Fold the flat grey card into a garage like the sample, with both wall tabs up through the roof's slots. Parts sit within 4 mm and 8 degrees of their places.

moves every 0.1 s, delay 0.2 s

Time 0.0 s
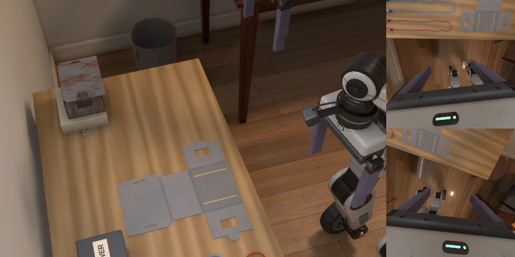C550 R533701493500600500457500590128e565633561 L561712396500600500457500590128e622660355

hold
R500500501
R498500504500501500500
R495499509500503501500
R492498514500505502500
R490498520499507502500e509502513
R488499525499509503500e512503517
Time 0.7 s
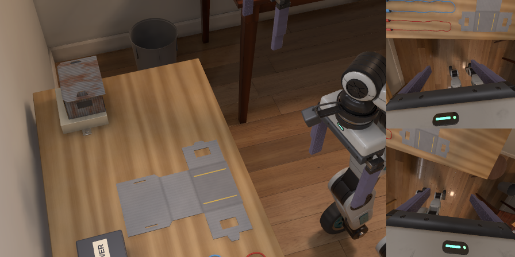C550 R532701495499600500459500591128e565634563 L561712396500600500457500590128e622660355

R487500530499511503500e513506520
R487502534499512502500e513510522
R487504537498513502500e514513524
R489506539498513502500e515516526
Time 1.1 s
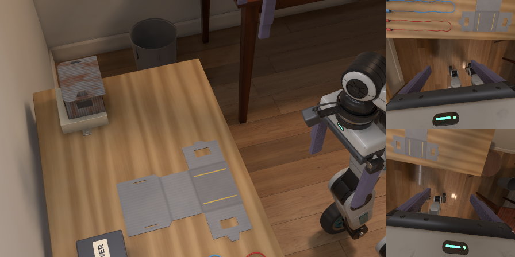C550 R527700506496600498472500596128e570636570 L561712396500600500457500590128e622660355

R491510539498513501500e515520526
R493516537497513500500e514525525
R496521534496513499500e513529524
R498525529496512499500e510532521
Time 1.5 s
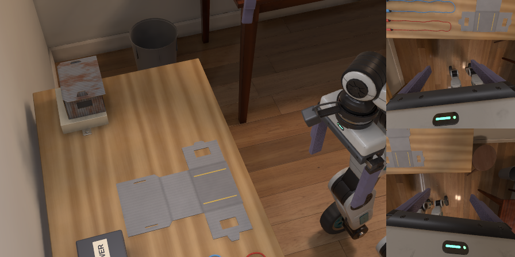C550 R522703523493600495492504600128e576644582 L561712396500600500457500590128e622660355

R500529521496510498500e506535517
R501533512495508496500e502538513
R502536503495506496500e499538509
R503537494496503496500e492540503
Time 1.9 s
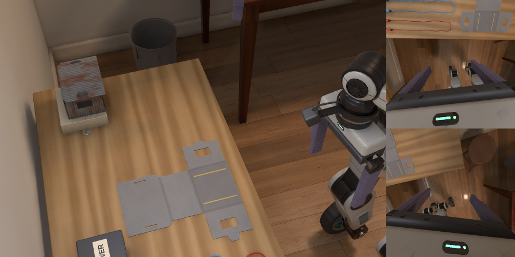C550 R521714535494599489510511599128e581659592 L561712396500600500457500590128e622660355

R503535485497501496500e487540498
R503534476497499496500e484539493 Le501500500
R503531469498496497500e480536489
R501525463499494499500e476530483
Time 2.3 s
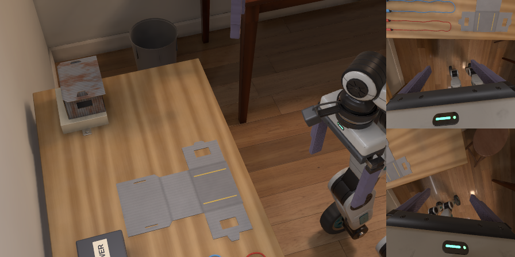C550 R522730533499598482516518597128e578677593 L561712396500600500457500590128e622660355

R502522460500493500500e475527479
R502517459501491501500e475519478
R502512459502490502500e473513474
R501508461503491504500e475510474
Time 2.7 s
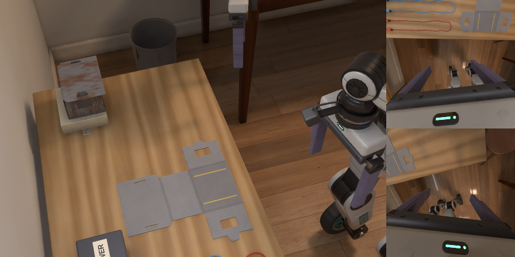C550 R523742517504598480509519598128e568691586 L561712396500600500457500590128e622660355

R502506463503491505500e477504474
R501503466503490505500e478499474
R500500470504491506500e480496475
R500499475504492506500e483495477
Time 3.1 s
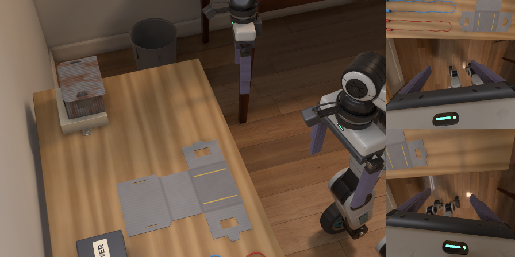C550 R523746500501599485494515599128e557695575 L561712396500600500457500590128e622660355

R500498478504493506500e486493481
R499497482504494506500e488492483
R499497485503495505500e490492484
R499497489502496504500e493494488
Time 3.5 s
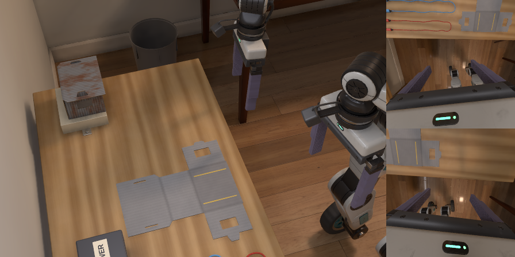C550 R523746488494599492480507598128e548693564 L561712396500600500457500590128e622660355

R499498492502497503500e495496491
R500499495501498502500e497497494
hold
hold
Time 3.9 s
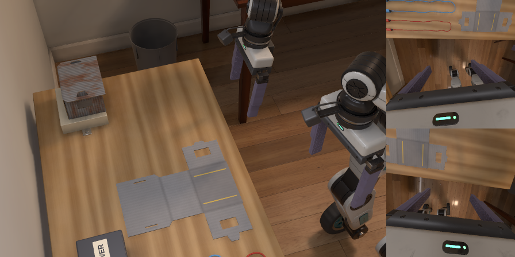C550 R523745483488599496473501596128e545690558 L561712396500600500457500590128e622660355

R500500501500500500500
B505500500
R500500500 B518500500
B534500500
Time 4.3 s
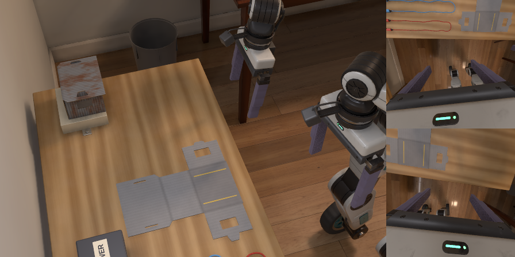C550 R523745482487599496473500596128e545690558 L561712396500600500457500590128e622660355

B545500500
B547500500
B540500500
B526500500
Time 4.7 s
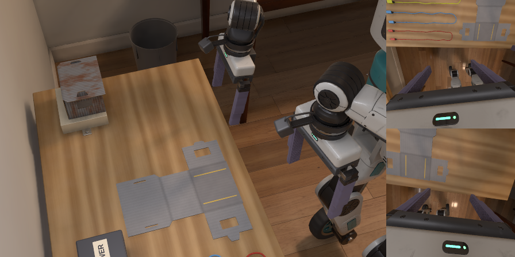C550 R508745475487599496473500596128e533690552 L546712389500600500457500590128e610660350

B510500500
hold
hold
hold
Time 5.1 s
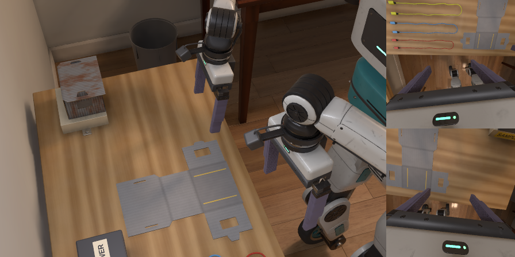C550 R500745471487599496473500596128e521690547 L537712385500600500457500590128e599660344

hold
hold
hold
R500504500500500500460 L495506504499501505460
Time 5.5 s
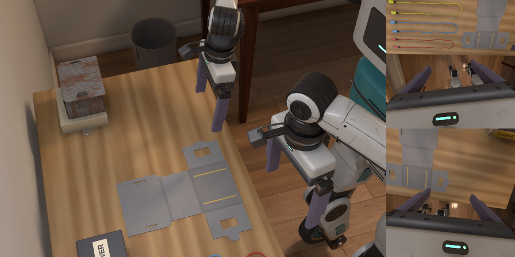C550 R500745471487599496473500596128e522690547 L538712385500600500457500590128e599660345

R500508500500500500460 L489514509498502509460
R500512500500500500460 L486521512496502513460
R500514500 L483526514495503516500
R500514500500500500460 L482531515496503518460
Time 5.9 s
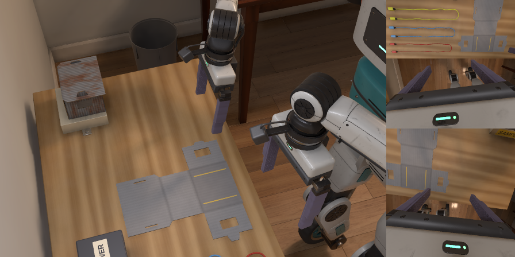C550 R500747471487599496473500596123e522691547 L535716388491600498459498591128e600661344

R500514500500500500460 L482535515496503518460
R500515500500500500460 L482539515496504518460
R500515500500500500460 L483542515496504517471
R499515500500500501460 L485545513496503516500
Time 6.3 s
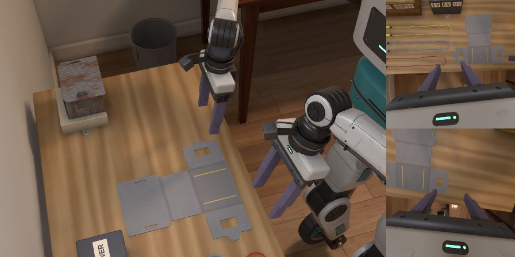C550 R500754471487599496473500596088e523693547 L527731394464593491464495593055e599667343

R500514500500500500460 L486546512496503515500
R500513500500500500460 L489543509497503513500
R500511500500500500473 L493537506498502510500
R500508500 L496527503499501506500
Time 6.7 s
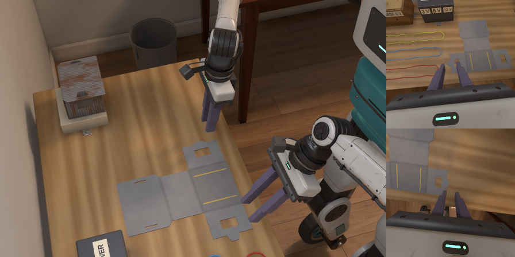C550 R500760471487599496473500596016e523696548 L521751400443582489470493595036e596680344

R500505500 L497517501499501503500
R500503500 L498509501
L500503500500500501500
hold
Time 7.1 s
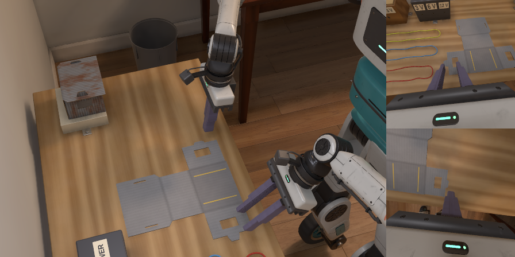C550 R500763471487599496473500596000e524697547 L519761402437577488473492596036e595689345

hold
R501508499 L501509501
R502517498 L501517502
R502517498 L500516503
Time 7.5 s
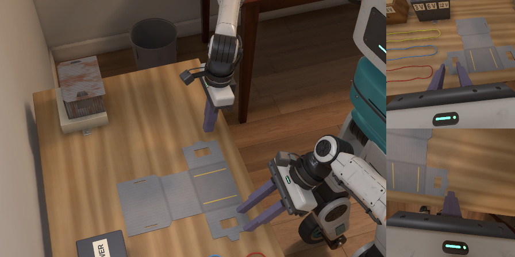C550 R500764471487599496473500596000e524697547 L519762402436576488473492596036e595690345

R502511498 L500511503
R501506497 L500506503
R501503496 L499503503
R501502495 L499503504
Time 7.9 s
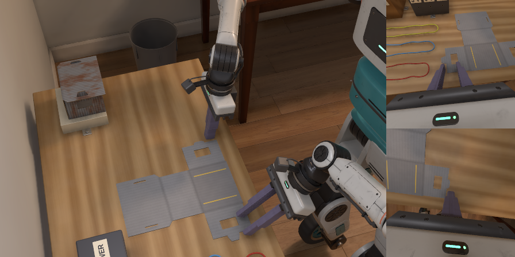C550 R501770470487599496473500596000e524700547 L519768403436576488473492596036e594694347

R501502494 L498503506
L498502506
R501501497 L499501504
R501499497 L499499503
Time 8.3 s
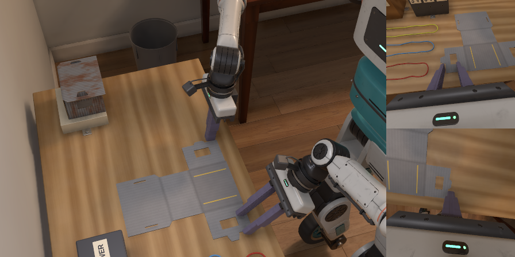C550 R501770469486599497473499596000e523700545 L519768404436576487472493596037e593695348

R501496497 L499496503
R501489496 L499490504
R501484495 L499484505
R502482493 L498481507
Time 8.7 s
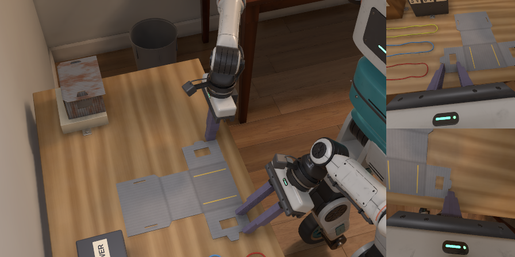C550 R501769469487599497473499596000e523700545 L519767404437576487472493596037e593694348

R503483493 L498483508
R500492501 L501492500503500500500
R497504510 L503503491505500501500
R497515511496500499500 L503514488506500502500
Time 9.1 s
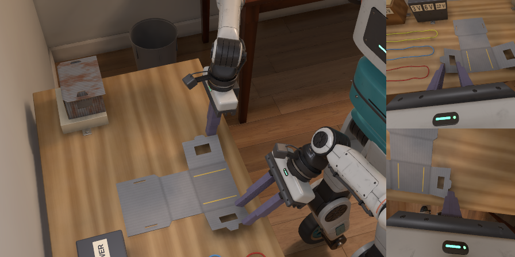C550 R502762467486599497473499596000e522698544 L518760406437576488472492596037e592691348

R498520507494500499500 L502519492507501502500
R499514503 L501514497
R499505501 L500505498501500501500
hold
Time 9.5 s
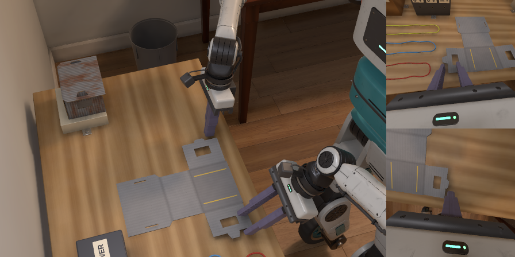C550 R501769471488599492473505596000e525699550 L520766402435576495473483595036e599694343

hold
R502502495499500499500 L499501506501500500500
R504503490498500499500 L497502511502500501500e493501505
R503502492 L497499509504500501500
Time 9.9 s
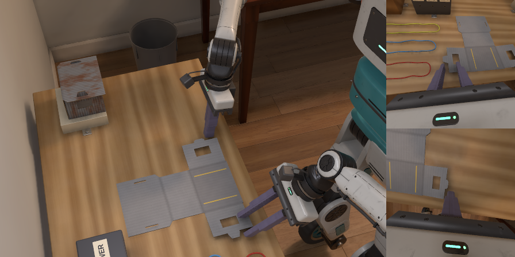C550 R501769471488599491473505596000e526699550 L520767402435575495473483595036e600695342

R501500497 L499493505506500502500
R500498498 L499486505506500502500
R500496498 L498481508505500501500
R501495497 L497481512
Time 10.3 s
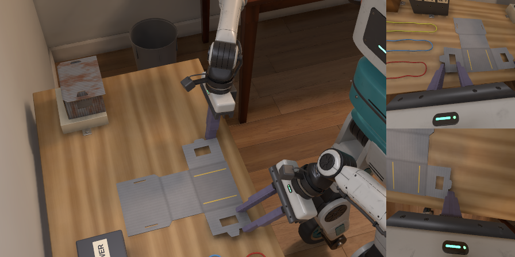C550 R502770469488599490473506596000e525700549 L519765405433574499473476593037e600695343

R501494497 L496484515501501500500
R501490495497500499500 L495491516495501499500
R502486493493500498500 L494499516490500497500
R503487493490500497500 L492509515488500496500
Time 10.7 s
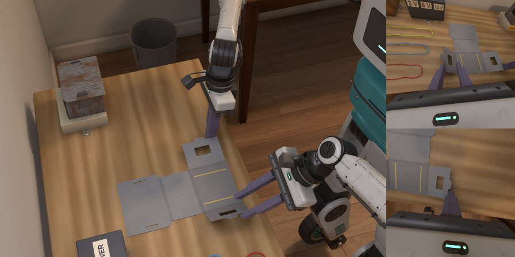C550 R502767468489599489473507596000e525700549 L517758409433574501473474593036e598692343

R503489492488500497500 L491517512487500496500
R504489487486499496500 L491521508488500497500
R504489483485499496500 L492519506491500498464
R504491477487500496500 L495512503495500499500
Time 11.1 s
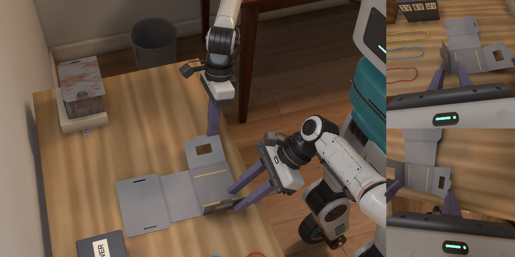C550 R503762464493596474473523593000e527698554 L514763416437577487472494596036e585691355

R505493471489500497500 L498505502
R505497469493500498500 L499502500
R505501470
R505503472e488504475
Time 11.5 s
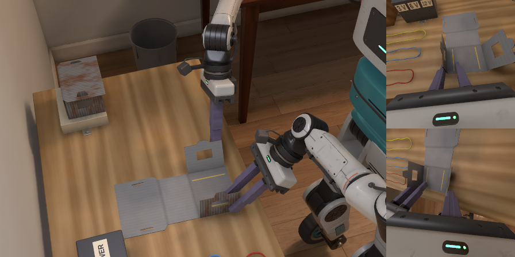C550 R505758454498590457475541587000e529699555 L512767417438576482472500596020e580694362

R505504476
R503503486
hold
R500500500
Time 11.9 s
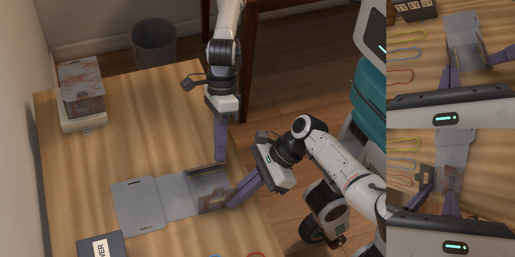C550 R507759442498590456475542587000e524702546 L512767416438576482472500596002e580694362

hold
hold
R497493511501498502500
R493484522503497504500
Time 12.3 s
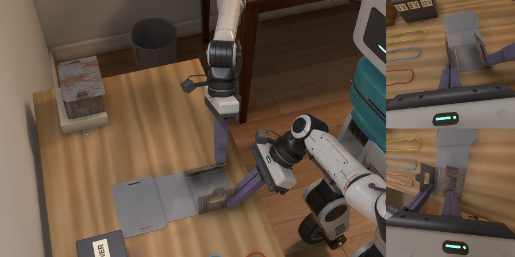C550 R507759442498590456475542587000e524702545 L512767417438576482472500596001e580694362

R487474527504497506500
R480469525505498508500
R470475510504500510500 L501499500
R460485491503501512500 L503499501
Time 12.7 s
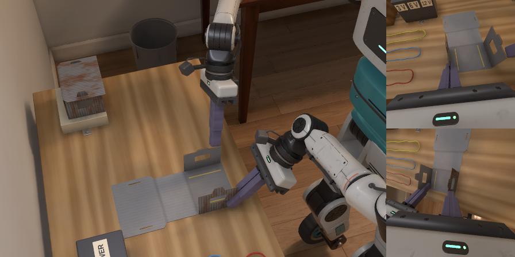C550 R503751451493591460469536588000e525698550 L512767417438576482472500596001e580694362

R456494479502501510500 L503499501
R455498474501501508500 L504499500500500501500
R455500472501501507500 L505499501499500503500
R455501472501501506500 L505499502499500504500
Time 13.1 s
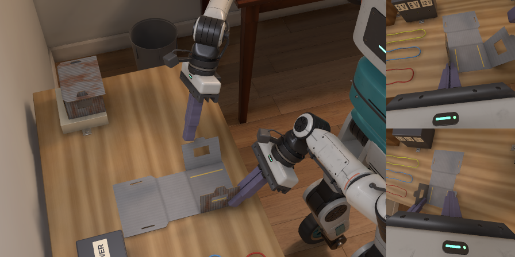C550 R485745447479591463464528589000e522695545 L513767417438576482472500596001e580694362

R456502472501501506500 L505500502499500504500
R455504472500502507500 L505500501498500504500
R455508473500502508500 L505499501498500504500
R456513474501502507500 L504499501499500504500
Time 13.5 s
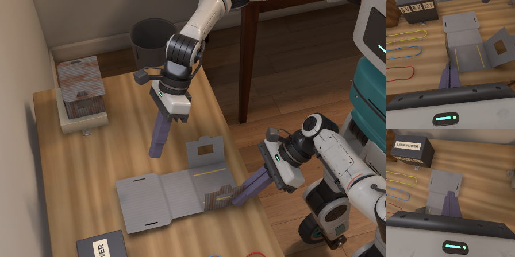C550 R466745434471589465463523590000e517695528 L515767418434572481472500596001e581695362

R458519476501501505500 L502499501
R460523479500501504500 L501500500500500502500
R470528487500501503500 L501500500
R482529494
